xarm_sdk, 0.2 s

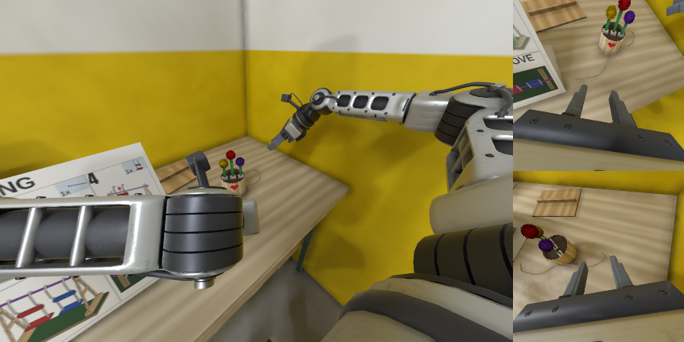R 547 -397 933, 54 40 -74, 60 -80 0, 41. L 336 -113 935, 60 -26 -75, -40 -92 0, 41. Base. Camera 113 -47 1216, 68 -44 -59, -54 -84 0
right.set_servo_cartesian([546.7, -397.4, 932.6, 179.7, -41.9, 37.0])
right.set_gripper_position(317)
left.set_servo_cartesian([336.2, -113.4, 934.9, 179.9, -41.1, -23.2])
left.set_gripper_position(317)
base.move(0.0, 0.0, 0.0)

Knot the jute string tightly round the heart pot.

finish()
